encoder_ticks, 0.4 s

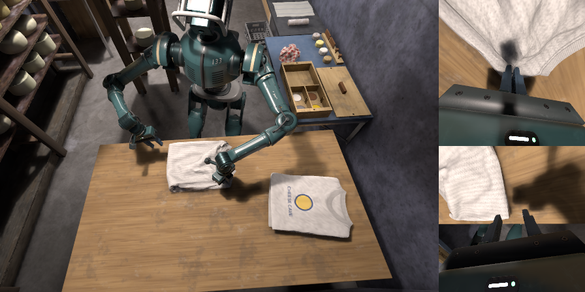R joints 51 54 -57 107 -93 86 31, 412 -195 98, -10 34 -93, 26 -90 -36, 44. L joints 75 37 -95 88 -101 75 -66, 492 182 30, 0 -1 -100, -88 47 -1, 4. Torso joints 406. Base. Camera 907 297 1060, -50 -16 -85, -26 97 -3
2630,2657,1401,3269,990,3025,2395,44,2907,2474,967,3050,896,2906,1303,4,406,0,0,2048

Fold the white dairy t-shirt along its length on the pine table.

2630,2657,1401,3269,990,3025,2395,44,2903,2473,966,3047,894,2903,1302,26,406,0,0,2048
